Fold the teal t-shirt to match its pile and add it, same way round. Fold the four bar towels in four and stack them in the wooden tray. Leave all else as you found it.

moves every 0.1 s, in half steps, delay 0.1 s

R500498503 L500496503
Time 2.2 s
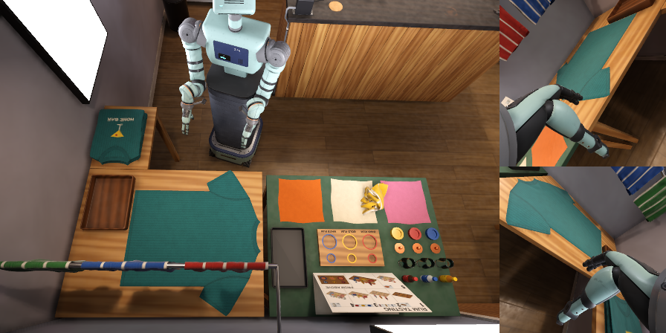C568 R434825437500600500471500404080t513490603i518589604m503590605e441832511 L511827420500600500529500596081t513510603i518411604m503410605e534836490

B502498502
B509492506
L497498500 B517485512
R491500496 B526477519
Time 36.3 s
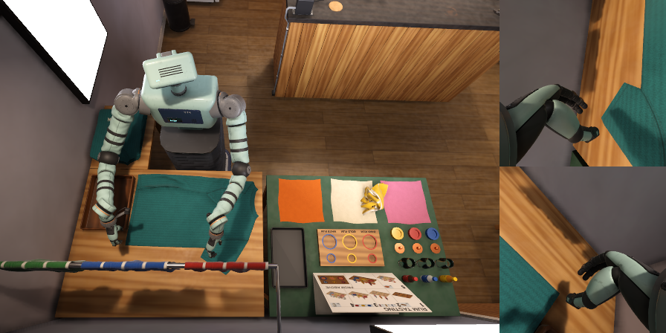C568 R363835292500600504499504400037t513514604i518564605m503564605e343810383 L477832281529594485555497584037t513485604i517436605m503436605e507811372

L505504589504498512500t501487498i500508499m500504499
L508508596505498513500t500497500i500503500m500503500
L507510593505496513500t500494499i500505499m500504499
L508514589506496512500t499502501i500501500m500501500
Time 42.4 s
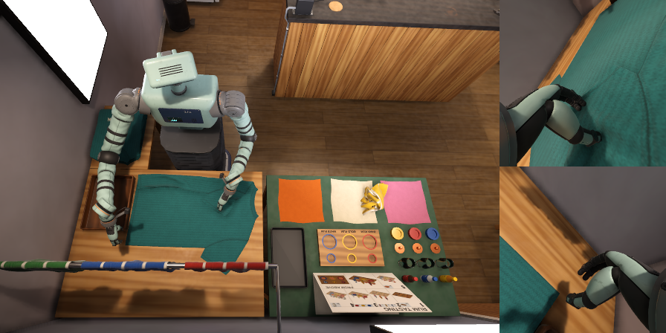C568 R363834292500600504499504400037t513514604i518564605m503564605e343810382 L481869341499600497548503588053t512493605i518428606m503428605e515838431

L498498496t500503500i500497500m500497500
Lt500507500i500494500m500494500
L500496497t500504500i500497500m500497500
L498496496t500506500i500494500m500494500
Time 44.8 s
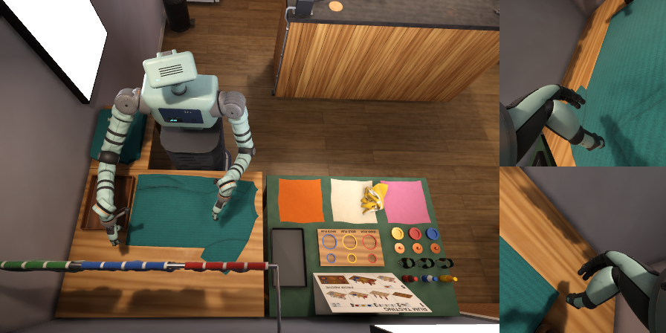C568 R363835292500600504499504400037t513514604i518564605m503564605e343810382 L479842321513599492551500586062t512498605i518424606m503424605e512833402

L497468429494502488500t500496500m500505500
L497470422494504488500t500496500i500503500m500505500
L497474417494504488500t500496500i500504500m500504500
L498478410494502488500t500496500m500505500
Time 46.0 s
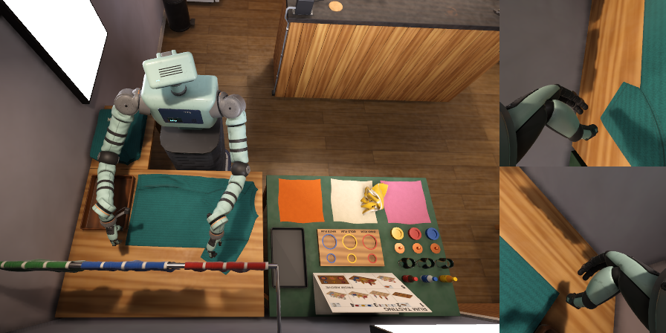C568 R363834293500600503499503400037t513514604i518564605m503564605e343810383 L478834278530594484555497584035t513484604i518437606m503436605e504808369

L500498503m500499500
hold
R502502501 L500502503
R500514503e501516496 L500516503e495518497
R500530503e499536494 L500532503e496540495
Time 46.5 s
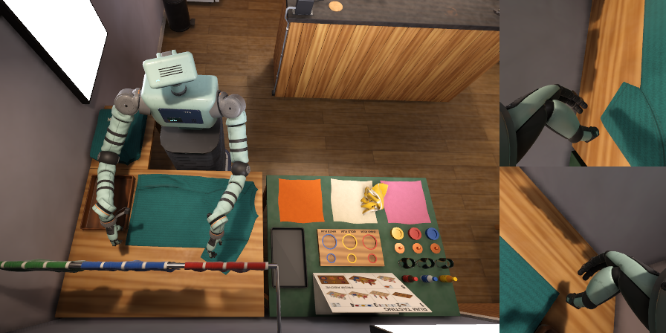C568 R363835292500600504499504400037t513514604i518564605m503564605e343810383 L477834278530594484555497584038t512486604i518436605m503435605e504808370

R502546501e497550493 L500546500e497552493
R500552500e499550494 L500552500501500498500e499554494
R502544501e497548493 L499544502e499550494
R500536503500500500500e496544492 L500538503e502550494
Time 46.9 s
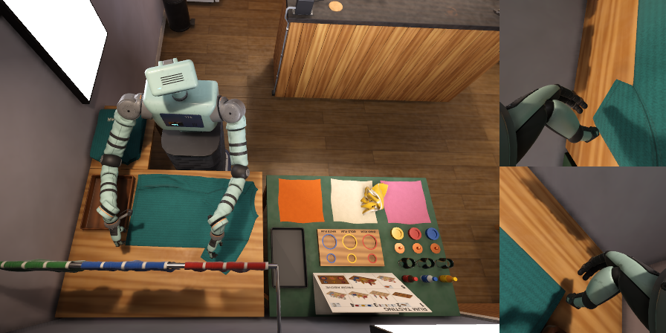C568 R363845292500600504499504400037t513514604i518564605m503564605e342820382 L478845278530594484555496584038t512486604i518436605m503435605e504819369

R499532504e496544492 L502534504e502550494
R500532503e496544492 L500532503e500550493
R502532501e494544491 L500532503e501550491
R502532501e493544490 L502532501e501552491
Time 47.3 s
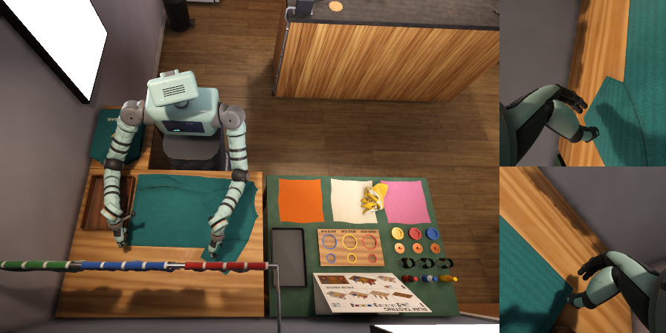C568 R363854292500600504499504400037t513514604i518564605m503564605e341831381 L477854278531594484555496584038t512486604i518436605m503435605e504831368

R500524503e491542489 L502522501e501550488
R500506503e490526490 L500506503497500500500e500532490
R500494503 L500494503
hold
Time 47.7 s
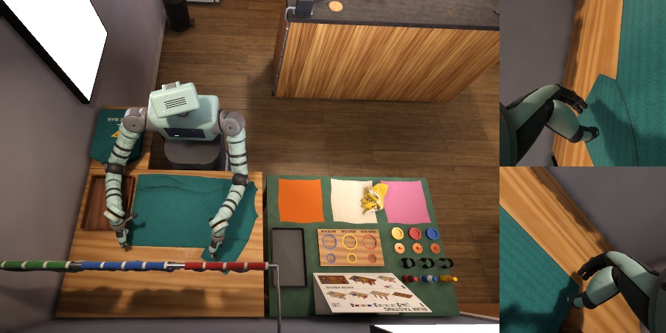C568 R363860292500600504499504400037t513514604i518564605m503564605e338839380 L477859277530594484555497584038t512486604i518436605m503435605e505841367

hold
hold
L501500498
R501500498 L500500483
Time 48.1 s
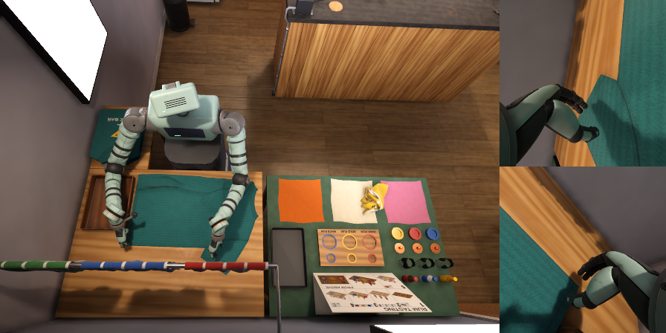C568 R363859293500600504499504400037t513514604i518564605m503564605e338839380 L477858278530594483555497584038t512486604i518436605m503435605e505841367

R501498498 L502500467
R501500498 L500502451
R502504497 L501506444500500500500
R502508497 L500510448
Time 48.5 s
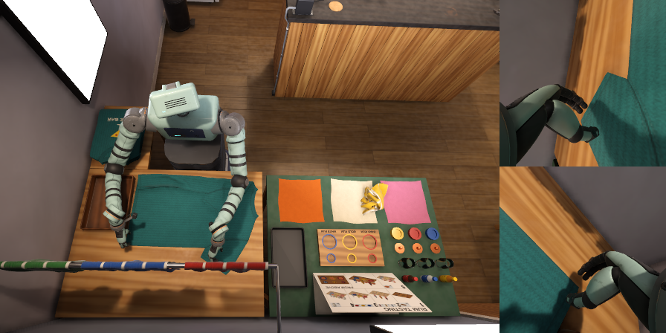C568 R363860292500600504499504400037t513514604i518564605m503564605e339839379 L477859269530594484555497584038t512486604i518435605m503435605e502833360

R501512498498500499500 L499514460500500500500
R500516500 L500518476
R502520501 L501522491
R502524501 L501526498
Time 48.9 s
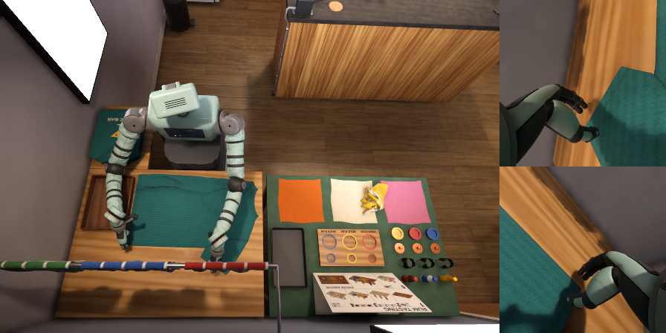C568 R363863291501600503499503400037t513514604i518564605m503564605e339839380 L477863261531594485555496584038t512486604i518435605m503435605e499827356

R500524503 L500526503
R500514503 L500514503
hold
hold
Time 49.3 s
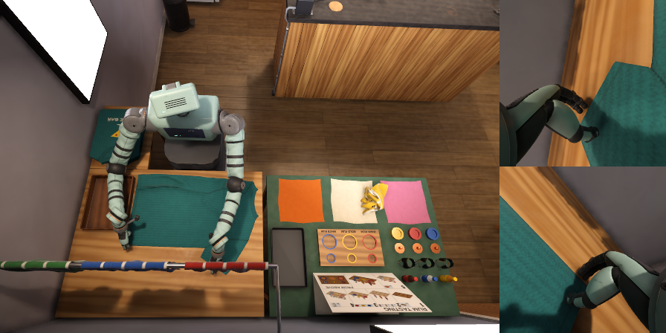C568 R363868291500600503499503400037t513514604i518564605m503564605e340841381 L477868260531594484555496584038t512486604i518435605m503435605e498828356

hold
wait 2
R503496502 L501498506
hold
hold
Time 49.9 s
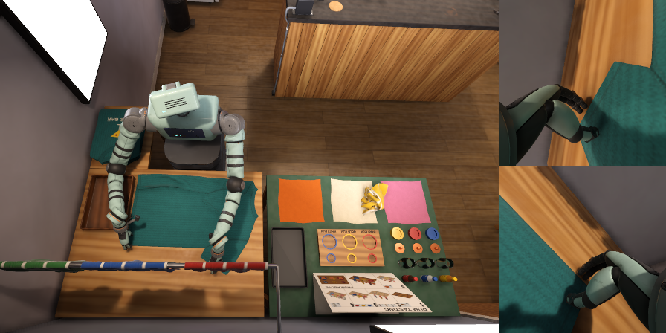C568 R363868291501600503499503400037t513514604i518564605m503564605e340841381 L477868260531594484555496584038t512486604i518435605m503435605e498828356

R500496503 L502496504
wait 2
R500500503499500502500 L500498503499500502500
R500504503497500500500 L500500503
R500506503496500499500 L502502504498500503500
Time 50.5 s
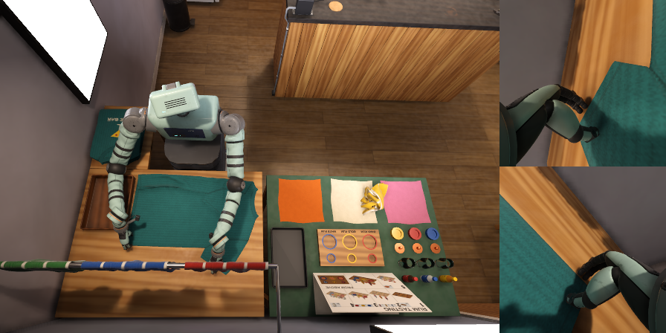C568 R363869291500600502499502400037t513514604i518564605m503564605e340841381 L477869260530594484555497584038t512486604i518435605m503435605e499828356

R500508503496500499500 L501504506496500502500
R502508504497500500500 L499504504496500502500
R502504501497500500500 L500504503
hold
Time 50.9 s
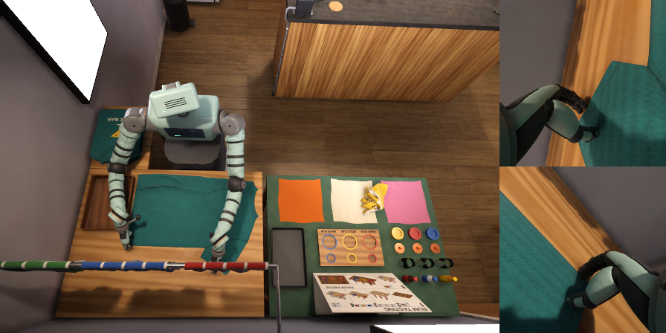C568 R363870291500600500499500400037t512514604i518564605m503564605e340842383 L477870261528594482555500584038t512486604i517436605m503435605e499830357

Rm500501500
hold
hold
R502502504t501504500i500497500m500499500 L504500505t500495500i500502500m500502500
R501502506t501515498i499490499m500495499 L504500508t501484497i500509499m500505499
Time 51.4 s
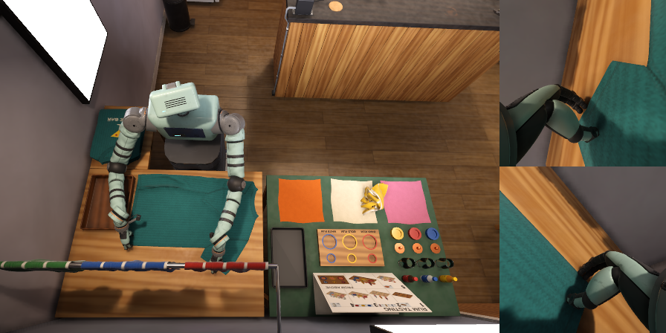C568 R363870291500600500499500400037t512514604i518564605m503564605e340842383 L477870261528594481555500584038t512486604i517436605m503435605e499830357

R500500507t503526493i499483496m500491498 L504502508t502473492i500518496m500509497
R500500507t503531489i499480494m500488497 L505500506t503471489i500521494m500511497
R501500506t503524490i500484494m500489497 L505500506t503479492i500516495m500510498
R501498508t502514494i500489496m500491498 L504496508t501490496i500509497m500507499
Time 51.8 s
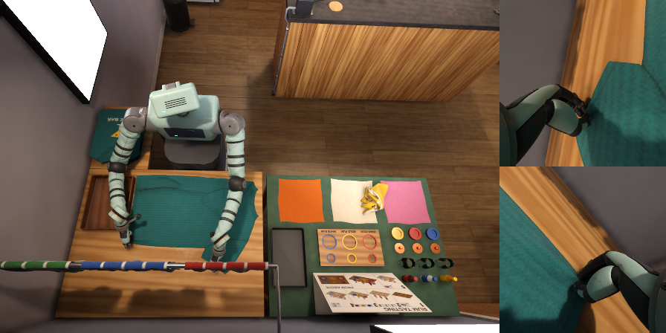C568 R363871292500600500499500400003t514536599i517549602m503554603e339843384 L478870262528594482555500584001t514462599i517450602m503446603e500831358

R501496508t502515493i500487495m500493498 L503496510t501494498i499508498m500504500
R501496508t501516493i499486495m501493499 L504498508t501491497i499511497m500504500
R501498508t501517492i499484494m501493498 L505498506t501490496i499513496m500504499
R500498507t501518491i499483493m501492497 L505498506t502487494i500515495m500505499
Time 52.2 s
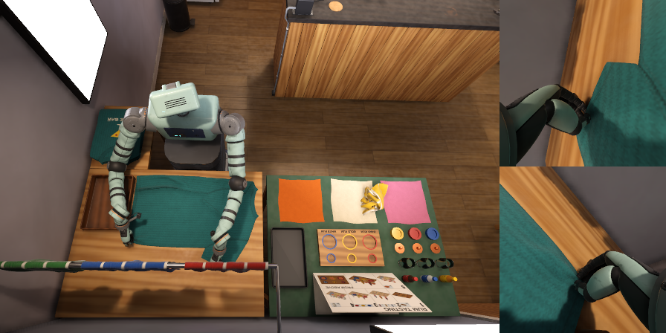C568 R363871293500600500499500400000t515537600i517550604m504550603e339843385 L478870263528594482555500584000t514461600i517450604m503451603e501832359

R501498506t502519490i500482492m500492497 L505498506t502483491i500517493m500506498
R501498506m500492497 L504500508t502482491i499518493m501506498
R500500507i502481492m500492497 L504500508i498518492m501505498
R500498507t503520490 L504500508t503482490i500519492
